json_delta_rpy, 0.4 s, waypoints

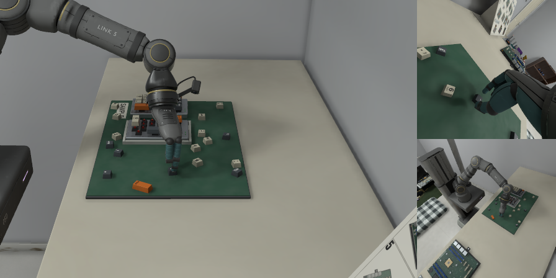R 505 30 34, 0 0 -100, 15 -99 0, 13, tips 13 22 104, 13 57 106, 5 37 62. Base. Camera 520 -911 607, 5 87 -48, 100 -4 3

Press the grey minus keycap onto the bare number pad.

{"arm": {"position": {"x": -0.1, "y": 0.3, "z": -10.5}, "rotation": {"roll": -0.1, "pitch": 0.0, "yaw": 0.5}, "thumb": {"thumb_x": 0.1, "thumb_y": 0.1, "thumb_z": 0.0}, "index": {"index_x": 0.0, "index_y": -0.8, "index_z": -0.1}, "middle": {"middle_x": -0.1, "middle_y": 0.1, "middle_z": 0.2}}, "base": {"forward": 0.0, "left": -0.2, "turn_left": 0.0}}
